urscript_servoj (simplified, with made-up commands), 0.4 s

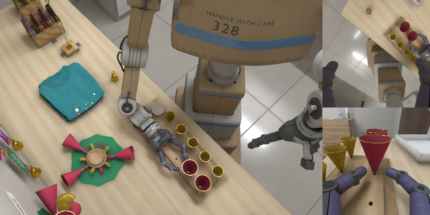R joints 3 10 -4 40 -53 31 62, 363 -136 56, 68 71 -17, 72 -69 -1, 31, tips 0 -24 146, 0 23 147. L joints 124 2 -110 82 -76 36 -101, 400 91 425, 0 0 -100, 0 -100 0, 126, tips 0 75 146, 0 -74 147. Torso joints 633. Base. Camera 658 -201 1130, -43 -2 -90, -9 100 2
right: servoj([0.0497, 0.1821, -0.0699, 0.7004, -0.9299, 0.5370, 1.0765])
right: rq_move(193)
right: set_thumb([0.000, -0.024, 0.146])
right: set_index([0.000, 0.023, 0.147])
left: servoj([2.1648, 0.0326, -1.9208, 1.4380, -1.3323, 0.6265, -1.7663])
left: rq_move(0)
left: set_thumb([0.000, 0.075, 0.146])
left: set_index([0.000, -0.074, 0.147])
set_torso([0.633])
set_base([0.000, 0.000, 0.0000])

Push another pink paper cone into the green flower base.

right: servoj([0.0775, 0.1846, -0.1067, 0.6534, -0.9225, 0.5763, 1.0607])
right: rq_move(192)
right: set_index([0.000, 0.023, 0.146])
left: servoj([2.1652, 0.0331, -1.9200, 1.4391, -1.3327, 0.6267, -1.7656])
